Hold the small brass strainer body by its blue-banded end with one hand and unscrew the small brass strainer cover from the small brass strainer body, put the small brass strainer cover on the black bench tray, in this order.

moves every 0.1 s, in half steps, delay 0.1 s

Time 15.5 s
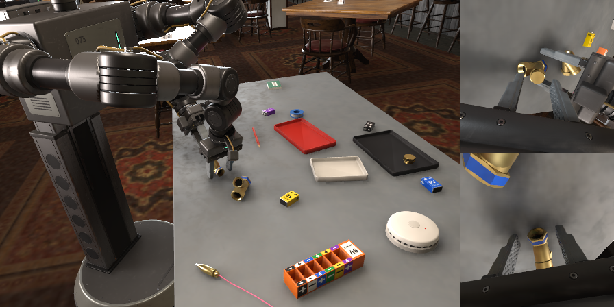C531 R482635452485597521417500444055e452543397 L475622463540570442540429442041e496531510

hold
R500500500502500499460
R500500500503500500460
R500500500501500502460
R500500500500500500460
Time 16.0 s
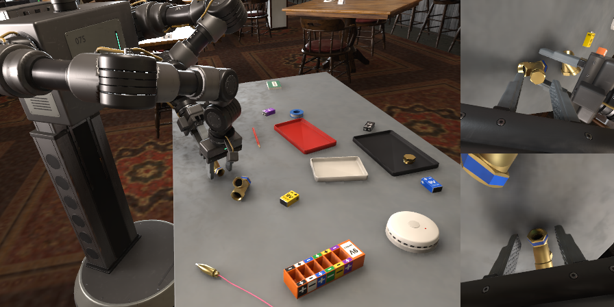C531 R482635452486596522417501444045e451544397 L475622463540570441540429442041e496532510

R500500500500500500469
hold
hold
hold
L504508492501498502500
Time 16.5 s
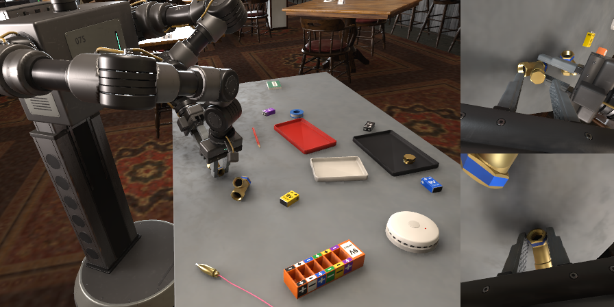C531 R482635452485596522417500444028e451544397 L475622463540570441540429442041e496532510

L507514484501496502500
L510518481
L510516484
L506510492
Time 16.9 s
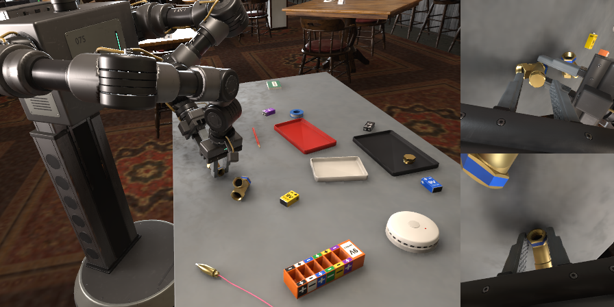C531 R482635452485596522417500444028e451544397 L476624460541571443541430442041e497534511

hold
hold
L499500498500500500460
hold
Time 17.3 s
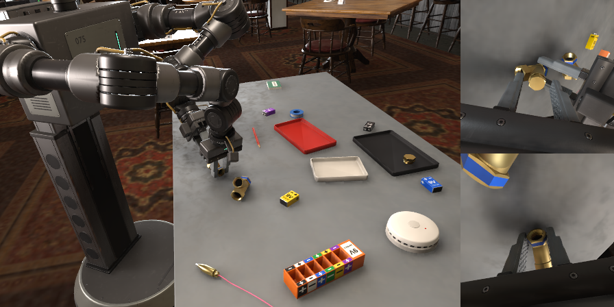C531 R482635452485596522417500444028e451544397 L477625460541571443541430442041e498537513

L500500500
hold
hold
hold
L500500500493490511500
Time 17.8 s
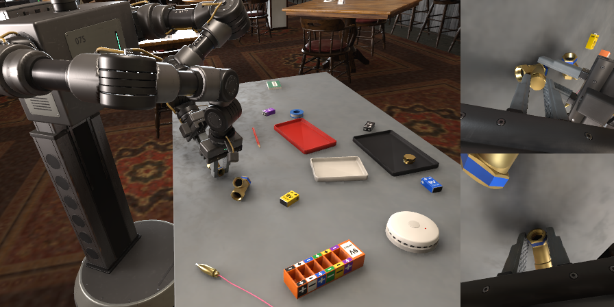C531 R482635452485596522417500444028e451544397 L477625459541571443541430442021e498537513

L500498500485476520500
L501498502476460533500
L500500500469446544500
L500500500460430555500
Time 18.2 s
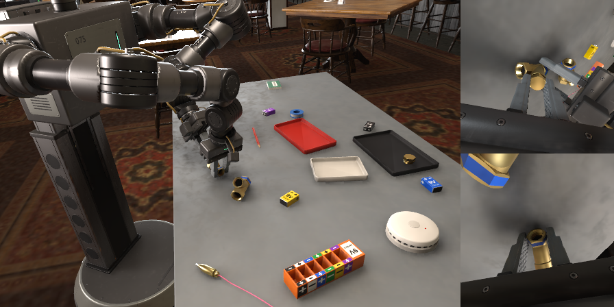C531 R482635452485596522417500444028e452544397 L477625459540571442561432459021e499538514

L500500500454418564500
L500498500451412569500e499508498
L500498500450412571500e501504502
L500500503448410572500
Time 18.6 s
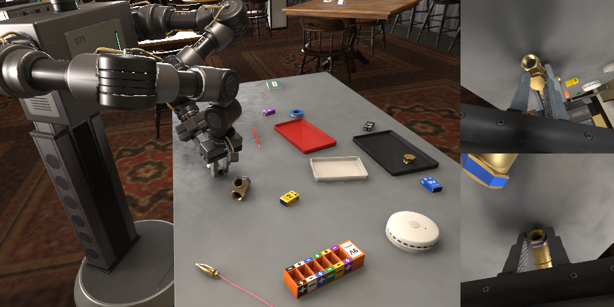C531 R482635452485596522417500444028e451544397 L477625459541571443591463518021e499540515

L500500503448410572500
L498500501448410572500e502508499
L500500500448410572500
L500500500448410572500
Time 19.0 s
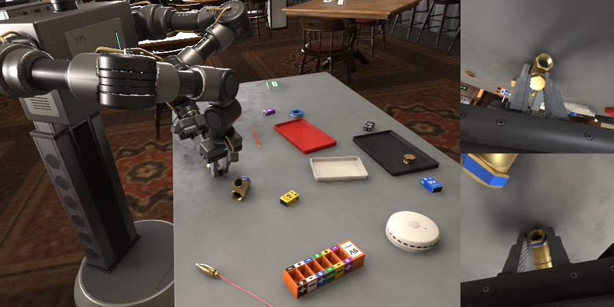C531 R482635452485596522418500443028e451544397 L477625460541571442560527575021e500542516

L500500500450412571500
L498498501448410572500
L498498501450410571500e499502496
L500498500450410571500e498496494
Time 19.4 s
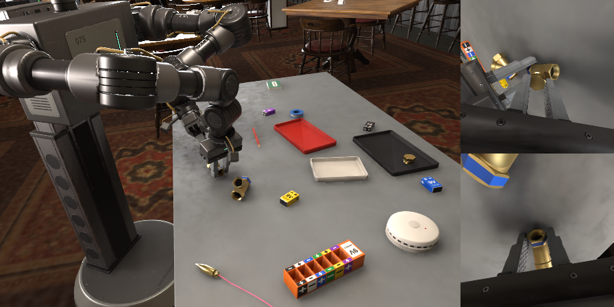C531 R482635452485596522418500443028e451544397 L477625460541571443499563577021e500544517

L500498500448410572500e498482488
L498502501447410573500e497484490
L500498500448412572500
L500498500448412572500
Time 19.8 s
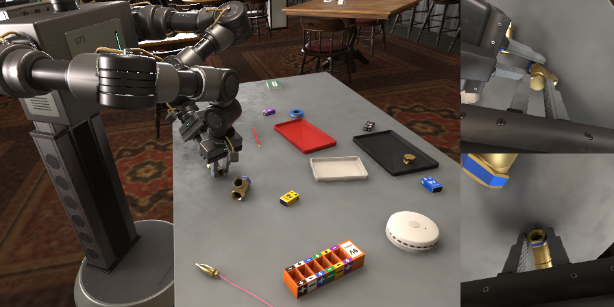C531 R482635452485596522417500444028e451544397 L477625460541571443425562524021e500542516

L500498500451416567500
L498498501468444545500
L500498500485474520500
L500498500
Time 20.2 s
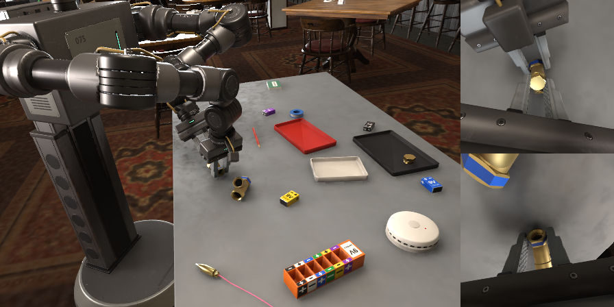C531 R482635452485596522417500444028e451544397 L477625460541572443409535479021e501544518

hold
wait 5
L500496500
hold
hold
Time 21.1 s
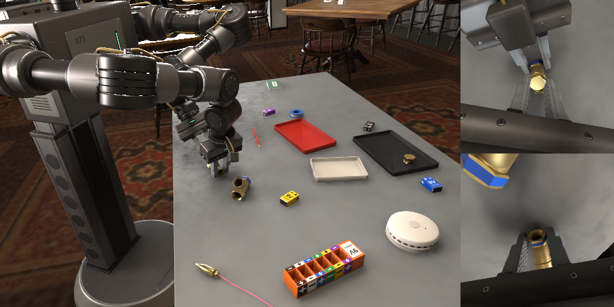C531 R482635452485596523417500444028e451544397 L477625460541572443409535478021e500544517

hold
L500498500499500498515
hold
hold
hold
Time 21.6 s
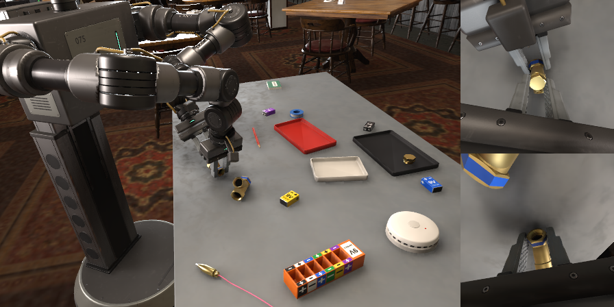C531 R482635452485596522417500444028e451544397 L477625460541571443409535478036e500544517

L501500502502506496500
L501500502518532475500e498492501
L501500502537562451500
L497500500547582435500
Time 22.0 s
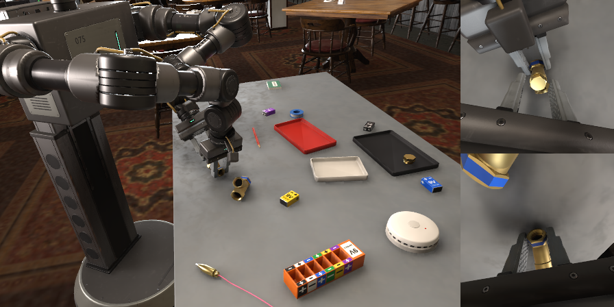C531 R482635452485596522417500444028e451544397 L477625460541571443411545493036e500543517

L499500498550588432500
L500500500552588431500
L501500502550588429500e498488494
L498500501549588431500
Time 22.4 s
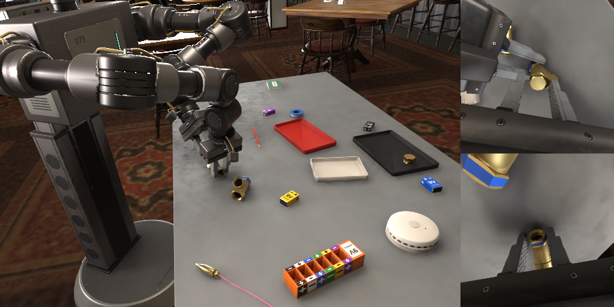C531 R482635452485596522417500444028e451544397 L477625460540572443445569548036e500542517

L500500500549588431500
L500500500550588432500
L500500500550588432500e496482493
L500500500550588429500
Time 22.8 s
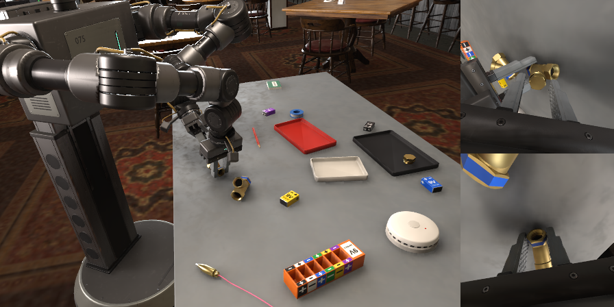C531 R482635452485596522417500444028e451544397 L477625460540572443525551582036e500539517

L499500498550588429500
L500500500549588431500
L498500501550586432500
L500500503550588432500
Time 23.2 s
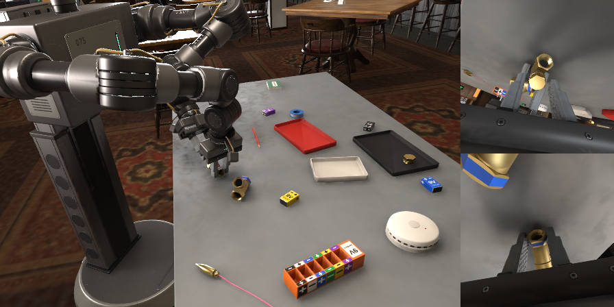C531 R482635452485596522417500444028e451544397 L477625460540572443581500558036e499537514

L500500500550588432500e495484488
Re503490503 L500500500550588432500
L500500500549588431500
L500500500549588431500
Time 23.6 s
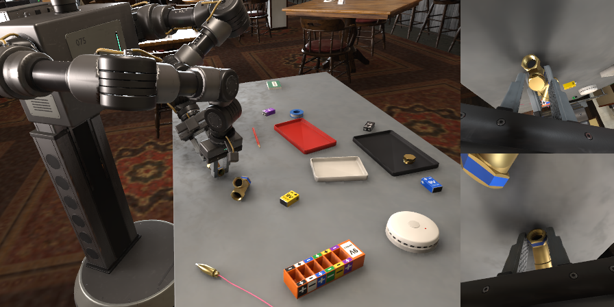C531 R482635452485596522417500444028e452543397 L477625460540572444586450497036e498534513

L498502501547584435500e493490485
L500498500536562449500
L500498500520540468500
L500500500508518485500
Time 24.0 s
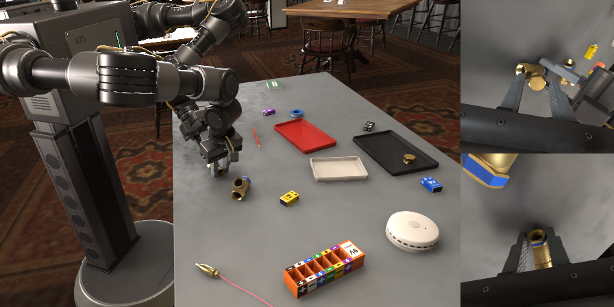C531 R482635452485596522417500444028e451543397 L477625460541572444550431448036e496533510

hold
L500500500
L499498498500500500464
hold
